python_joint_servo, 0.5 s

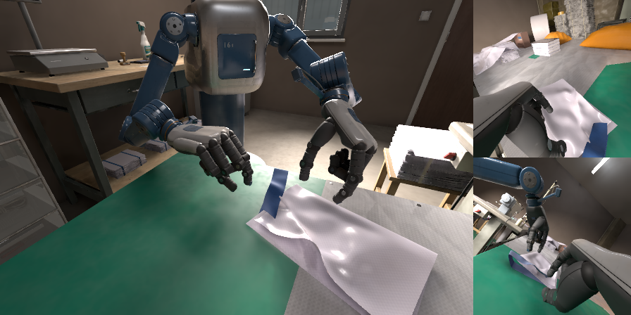R joints 16 30 -9 110 63 -47 -24, 777 -199 753, 47 39 -79, 62 50 61, 13, tips 22 42 176, 27 90 178, 4 62 105, -14 57 94, -30 56 85. L joints 53 18 -50 92 28 -78 73, 862 -25 765, 9 -40 -91, -97 -23 1, 48, tips 21 -19 177, 21 -115 178, 9 -62 106, -14 -57 94, -30 -55 85. Torso joints 188. Camera 1183 -333 1062, -83 27 -49, 31 95 0
right.servo_j([0.275, 0.529, -0.159, 1.913, 1.091, -0.817, -0.419])
right.gripper.move(0.013)
right.move_thumb(0.022, 0.042, 0.176)
right.move_index(0.027, 0.090, 0.178)
right.move_middle(0.004, 0.062, 0.105)
right.move_ring(-0.014, 0.057, 0.094)
right.move_little(-0.030, 0.056, 0.085)
left.servo_j([0.932, 0.321, -0.876, 1.614, 0.482, -1.360, 1.269])
left.gripper.move(0.048)
left.move_thumb(0.021, -0.019, 0.177)
left.move_index(0.021, -0.115, 0.178)
left.move_middle(0.009, -0.062, 0.106)
left.move_ring(-0.014, -0.057, 0.094)
left.move_little(-0.030, -0.055, 0.085)
torso.move(0.188)

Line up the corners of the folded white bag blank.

right.move_index(0.028, 0.091, 0.178)
right.move_middle(0.003, 0.062, 0.105)
right.move_little(-0.030, 0.056, 0.084)
left.servo_j([1.049, 0.219, -0.892, 1.320, 0.736, -1.169, 0.888])
left.gripper.move(0.046)
left.move_thumb(0.021, -0.020, 0.177)
left.move_index(0.022, -0.113, 0.178)
left.move_middle(0.009, -0.062, 0.105)
left.move_ring(-0.014, -0.057, 0.093)
left.move_little(-0.030, -0.056, 0.085)
